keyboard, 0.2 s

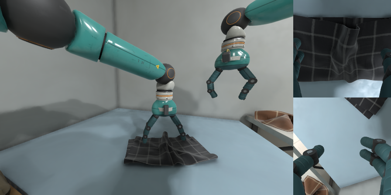R 288 38 348, 1 100 0, -70 1 71, 59, tips 0 -39 146, 12 38 147, -12 38 147. L 66 202 347, 2 100 0, 100 -2 1, 126, tips 0 75 146, 12 -74 147, -12 -73 147. Base. Head -5 8. Camera 196, 0 14 99, 100 0 0

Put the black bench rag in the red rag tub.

L> r2 x1 thumb 0 -4 0 index 0 5 0 middle 0 5 0
